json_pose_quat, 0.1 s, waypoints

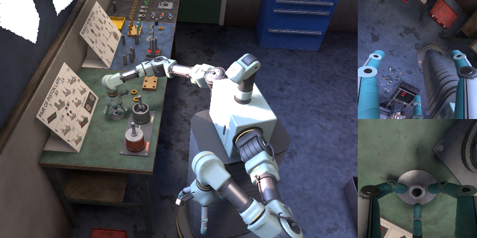R 528 -508 14, 0 0 -100, 8 100 0, 47, tips 0 -31 133, 27 16 132, -27 16 133. L 305 368 385, 0 0 -100, 72 -70 0, 142, tips 0 82 147, 71 -41 147, -71 -41 147. Base. Camera 533 850 1390, -19 -65 -73, -97 25 2
{"right": {"position": [0.528, -0.508, 0.014], "rotation": [0.000, -0.041, -0.999, 0.000], "gripper": 0.047, "thumb": [0.000, -0.031, 0.133], "index": [0.027, 0.016, 0.132], "middle": [-0.027, 0.016, 0.133]}, "left": {"position": [0.305, 0.368, 0.385], "rotation": [0.000, -0.921, -0.389, 0.000], "gripper": 0.142, "thumb": [0.000, 0.082, 0.147], "index": [0.071, -0.041, 0.147], "middle": [-0.071, -0.041, 0.147]}, "base": [0.000, 0.000, 0.000]}

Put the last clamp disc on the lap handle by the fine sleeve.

{"right": {"position": [0.528, -0.508, 0.003], "gripper": 0.046, "index": [0.027, 0.016, 0.133], "middle": [-0.028, 0.015, 0.133]}, "left": {"position": [0.304, 0.368, 0.385], "rotation": [-0.003, -0.921, -0.389, 0.002]}, "base": [0.000, 0.001, -0.001]}
